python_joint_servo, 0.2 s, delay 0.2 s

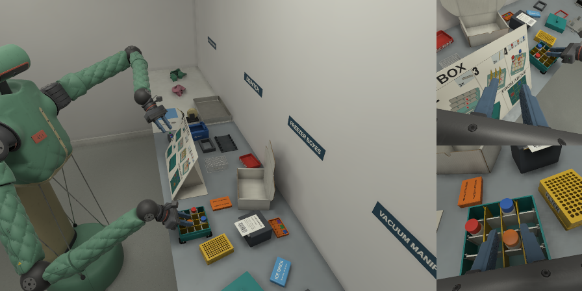R joints 25 30 -20 107 -145 65 6, 870 -239 77, 72 31 -63, 39 -92 0, 33. L joints 110 58 -109 131 -124 45 56, 709 138 319, 63 -43 -64, -57 -82 0, 33. Torso joints 728. Base. Camera 1062 -986 1042, -6 81 -59, 100 7 0
right.servo_j([0.432, 0.530, -0.353, 1.865, -2.526, 1.142, 0.098])
right.gripper.move(0.033)
left.servo_j([1.923, 1.014, -1.906, 2.292, -2.161, 0.792, 0.976])
left.gripper.move(0.033)
torso.move(0.728)
base.move(0.000, 0.000, 0.000)

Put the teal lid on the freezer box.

right.servo_j([0.533, 0.590, -0.329, 1.811, -2.333, 1.180, -0.029])
right.gripper.move(0.077)
